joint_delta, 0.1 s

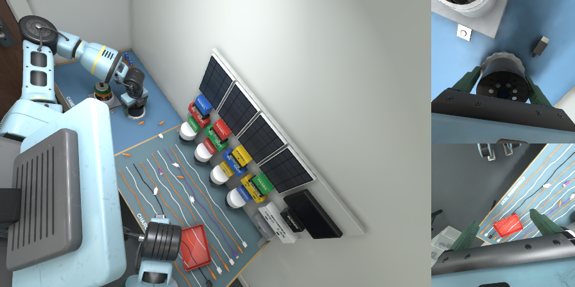R joints 148 21 -86 101 -63 97 -97, 430 -46 249, 0 0 -100, 0 100 0, 110. L joints 87 114 -71 121 -85 71 144, 287 558 29, 1 1 -100, 69 72 1, 92. Torso joints 330. Base. Camera 385 -59 940, 29 45 -84, 95 -2 32

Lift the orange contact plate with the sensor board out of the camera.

R500501500501500500500500 L502506513502509512497500 B500500500
